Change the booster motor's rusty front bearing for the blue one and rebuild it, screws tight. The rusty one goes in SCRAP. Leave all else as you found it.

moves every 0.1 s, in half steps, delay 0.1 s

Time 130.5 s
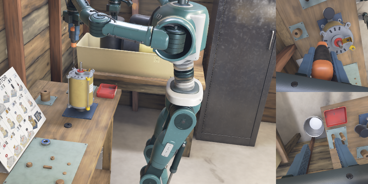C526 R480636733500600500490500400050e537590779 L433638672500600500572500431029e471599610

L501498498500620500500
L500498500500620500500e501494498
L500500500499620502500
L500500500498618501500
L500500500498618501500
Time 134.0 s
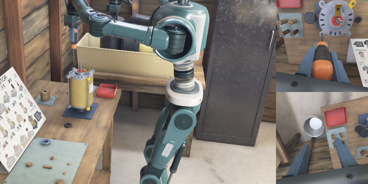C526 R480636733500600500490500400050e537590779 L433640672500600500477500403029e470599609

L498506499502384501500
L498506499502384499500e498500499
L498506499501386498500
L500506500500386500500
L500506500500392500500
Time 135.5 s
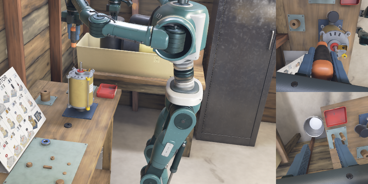C526 R480636733500600500490500400050e537590779 L433638672500600500592500462029e471600610

L501476498498614499500
L500476494498614499500
L499476489500616500500
L497480482500616500500
L496486476498616499500e498490479
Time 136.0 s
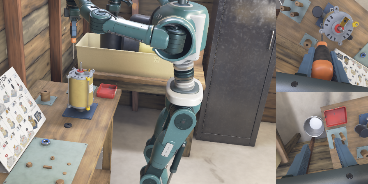C526 R480636733500600500490500400050e537590779 L433631671499600500515500401029e471595609

L496492470498616499500e496492472
L497496466500616500500e493498465
L496498462500616500500e495504459
L494500461499616502500e494502461
L494500461498616501500e496488462
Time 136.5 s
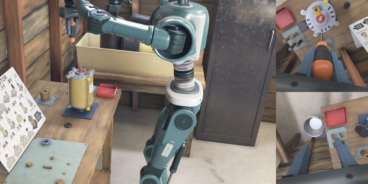C526 R480636733500600500490500400050e537591779 L432630663500600501421500438029e470594601

L496500462498616499500e498488462
L496500462498616499500e500494463
L496502463498614499500e502502465
L495502467500616500500e500502469
L497506474500616500500
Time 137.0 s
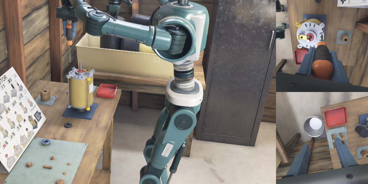C526 R480636733500600500490500400050e537591779 L431630653500600500407500537029e469593592

L497508481500616500500
L500512485498614501500
L500514492498614501500
L499514498500616500500e499504496
L500514500500616500500e499502496
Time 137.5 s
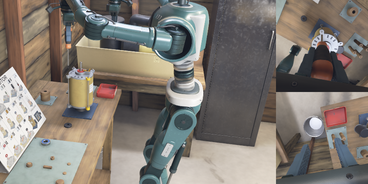C526 R480636733500600500490500400050e537591779 L431632648500600499486501599029e469596587

L500512500500608500500e499504498
L500508500500568500500
L500502500500526500500
hold
hold
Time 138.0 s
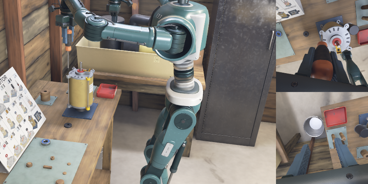C526 R480636733500600500490500400050e537590779 L431635648500600500556500583029e469597586

L499512498
L499526498
L501528498
L500520500
L500516500
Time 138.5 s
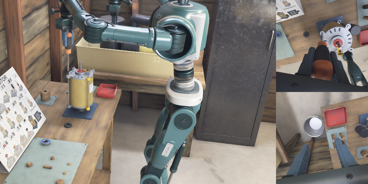C526 R480636733500600500490500400050e537590779 L430639648500600499556500583029e469599586

L500514500500492500500
L500510500500452500500
L500508500500406500500
L500508500500382500500e500500500
L498506499501378498500e500498500
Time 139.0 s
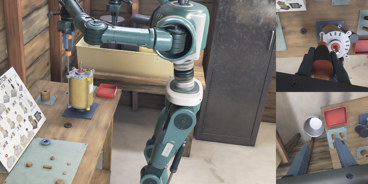C526 R480636733500600500490500400050e537590779 L431641648500600500525500597029e469601585

L498506499501378498500
L500506500500378500500
L500506500500376500500e501500498
L498506499502376501500
L498506499502376499500
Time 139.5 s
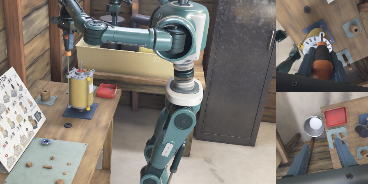C526 R480636733500600500490500400050e537590779 L431641648500600500425500566029e469600585

L498506499502378499500
L498506499500378500500
L499506502500378500500e500502500
L498506499500378500500
L498506499502378501500
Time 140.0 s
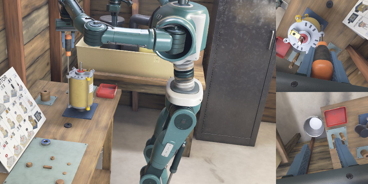C526 R480635733500600500490500400050e537590779 L431641648500600500408500462029e469601585

L498506499502376501500e502504494
L498506499500378500500
L498506499500378500500
L498506499500378500500e501502496
L498506499500376500500
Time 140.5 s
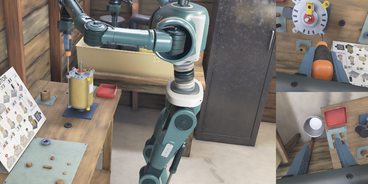C526 R480636733500600500490500400050e537591779 L431641648500600500492500400029e469602585

L498506499500376500500
L498506499500376500500
L498506499500378500500e500502500
L500506500500378500500
L500506500500386500500
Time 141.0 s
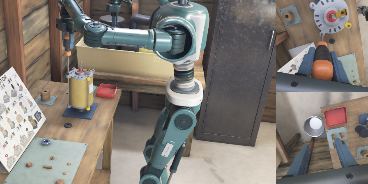C526 R480636733500600500490500400050e537590779 L431641648500600500586500449029e469602586

L498506499500426500500
hold
hold
hold
L501494498
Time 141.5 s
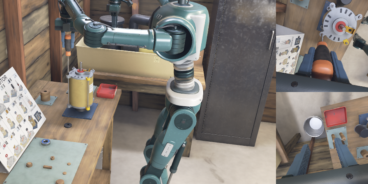C526 R480636733500600500490500400050e537590779 L431641648500600500600500502029e469603586

L501486498499508502500
L500486500499548502500
L500492500500592500500e500488500
L500498500498616499500e499488502
L498498499498618499500
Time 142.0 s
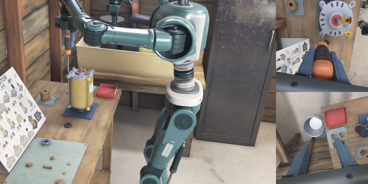C526 R480636733500600500490500400050e537590779 L430639648500600500591500459029e469601585

L500500500500620500500
L500500500500620500500
L500500500499620502500e501498496
L500500500498618501500
L500498500498618499500
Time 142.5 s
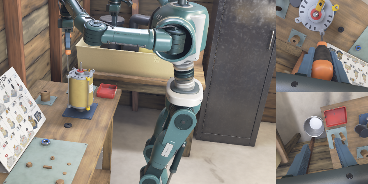C526 R480636733500600500490500400050e537590779 L430639648499600500506500400029e469601585

L499498502498620499500e502494499
L500500500500620500500
L500500500499620502500
L500500500500618500500
L500500500498620499500e499494502
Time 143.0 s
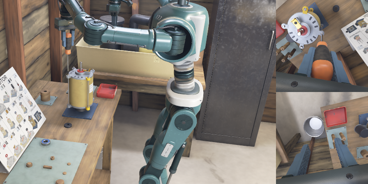C526 R480636733500600500490500400050e537591779 L430639648500600500414500449029e469600585

L500500500498620501500
L501500502499620502500
L500502500500620500500
L500502500500618500500
L500502500499620502500e501496498
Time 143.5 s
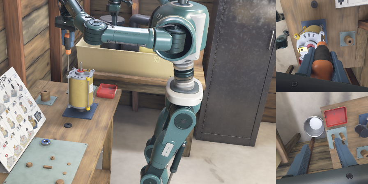C526 R480636733500600500490500400050e537590779 L430639648500600500414500552029e469600586

L500502500499620502500
L500500500498618501500
L500502500498610499500
L500508500500572500500
L500514500500520500500
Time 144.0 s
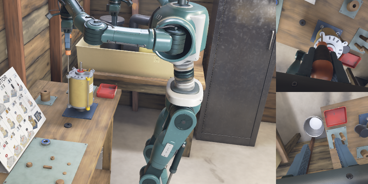C526 R480636733500600500490500400050e537591779 L430640648500600499500501600029e469600586

L500510500500456500500e502498494
L500506500500408500500
L500506500500384500500
L500506500500380500500
L498506499502378499500e501500496
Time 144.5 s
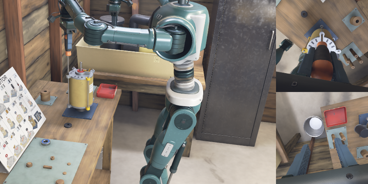C526 R480636733500600500490500400050e537590779 L431641648500600500444500583029e469601585

L498506499502378499500
L498506499502378501500
L499506502500378500500
L498506499500378500500
L498506499502380501500
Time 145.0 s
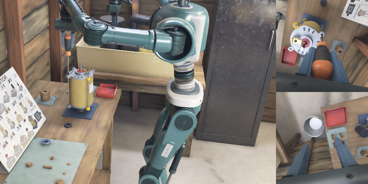C526 R480636733500600500490500400050e537591779 L431641648500600500401500488029e469601585

L498506499502380501500e499500498
L498506499502378501500
L498506499502378501500
L498506499502378501500
L498506499500378500500e499504502
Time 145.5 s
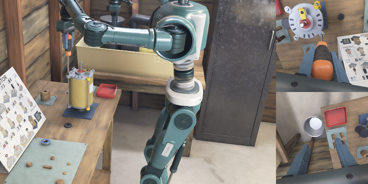C526 R480636733500600500490500400050e537590779 L431641648500600500464500407029e469602585

L498506499500380500500
L498506499500380500500
L498506499500380500500e500502500
L498506499500378500500
L498506499500380500500
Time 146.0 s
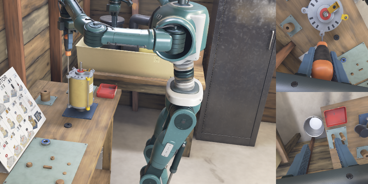C526 R480635733500600500490500400050e537590779 L431641648500600500566500425029e469602586

L500506500500378500500
L500506500500386500500e501502498
L499506498500428500500
L499506498500472500500
hold
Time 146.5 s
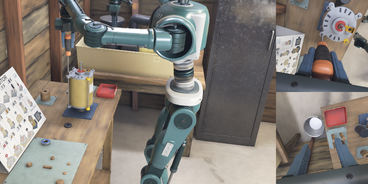C526 R480636733500600500490500400050e537590779 L431641648500600500600500501029e469603586

hold
L498494499
L500486500499508502500
L500484500499548502500
L501492498500592500500
L500498500498614499500
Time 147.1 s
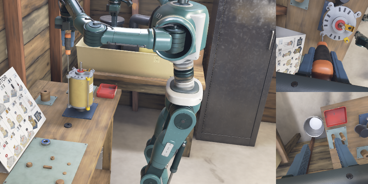C526 R480636733500600500490500400050e537590779 L430639648499600500599501488029e469602586

L500502500498618499500
L500500500498618499500e503492497
Re500506500 L500500500500620500500
L498498499499618502500
L500498500499618502500
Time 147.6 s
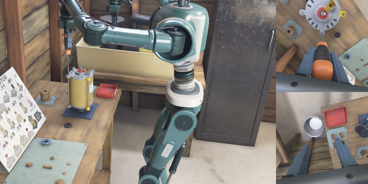C526 R480636733500600500490500400050e537591779 L430639648500600500537500407029e469601585

L500502500498618499500
L500498500498620499500
L500500500498620499500
L500500500499620502500
L500500500500620500500e500496500
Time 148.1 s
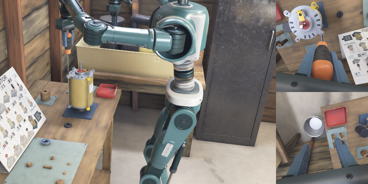C526 R480636733500600500490500400050e537590779 L430639648500600500436500423029e469601586

L500500500500620500500
L500500500498618501500
L502500501499620502500e501496498
L502500501500620500500
L500500500500620500500
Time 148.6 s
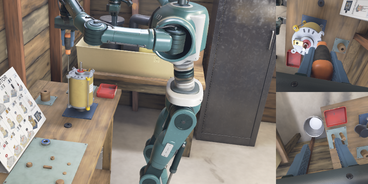C526 R480636733500600500490500400050e537591779 L430639648500600500402500521029e469600585

L499502502499620502500
L500502500498620501500e499494502
L500502500498620501500
L500502500500610500500
L500510500500570500500
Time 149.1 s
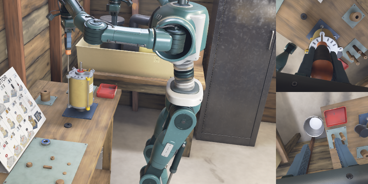C526 R480635733500600500490500400050e537590779 L430639648500600499474501597029e469600586

L500512500500520500500
L500510500500458500500
L500506500500408500500e501500498
L498506499502384501500
L498506499502378499500
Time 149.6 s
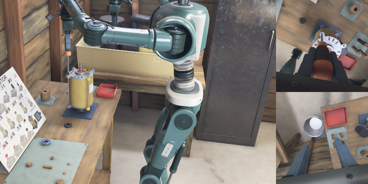C526 R480636733500600500490500400050e537590779 L431641648500600500473500596029e469601585

L498506499502378499500
L499506502500378500500e499500502
L499506502500378500500
L498506499500378500500
L498506499502378501500
